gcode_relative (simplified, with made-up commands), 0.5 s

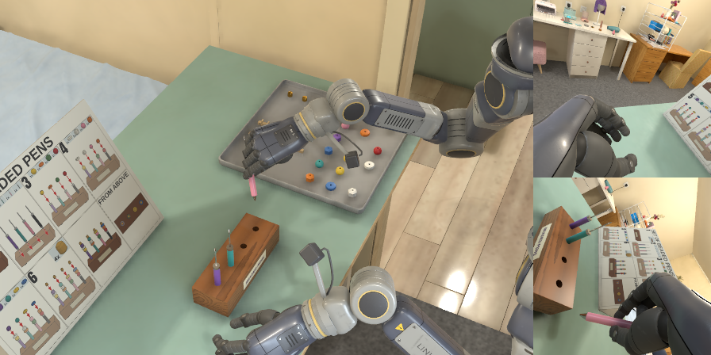R 546 -202 129, 55 -13 -82, 62 73 30, 1, tips 15 35 124, 17 56 126, 6 45 63, -10 42 56, -22 41 51. L 526 191 160, 73 -37 -57, -45 -89 0, 25, tips 15 -27 124, 21 -66 125, 4 -67 125, -12 -67 122, -27 -69 109. Base. Camera 393 808 1111, 9 -71 -70, -99 -12 0

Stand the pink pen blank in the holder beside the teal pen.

T1 G91 G1 X-3.4 Y69.0 Z0.6 A-15.0 B-5.9 C12.8 S0.0
T1 M100 (thumb) 0.9 -0.1 0.1
T1 M100 (index) -0.8 0.7 0.9
T1 M100 (ring) 0.5 1.5 -0.5
T2 G91 G1 X0.0 Y0.3 Z-0.1 A0.0 B0.0 C0.0 S25.0
